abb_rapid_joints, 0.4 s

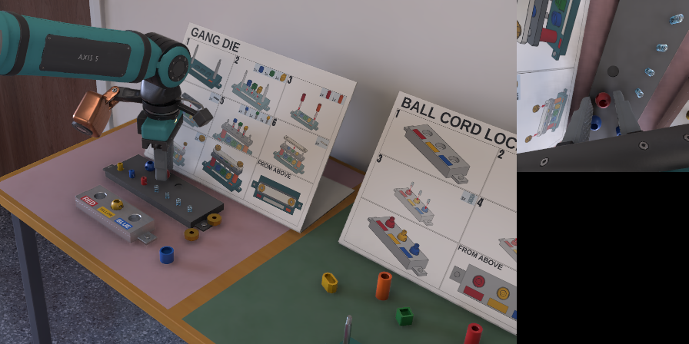R joints 14 3 110 0 67 -119, 645 -149 36, 0 0 -100, -97 -26 0, 30. Camera -413 -825 837, 77 35 -54, 43 -90 3
MoveAbsJ [14.4,3.1,109.6,0.1,67.2,-119.3], vmax, fine, tool0;
g_MoveTo 30.2;

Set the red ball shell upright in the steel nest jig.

MoveAbsJ [14.4,3.1,110.0,0.1,66.6,-119.3], vmax, fine, tool0;
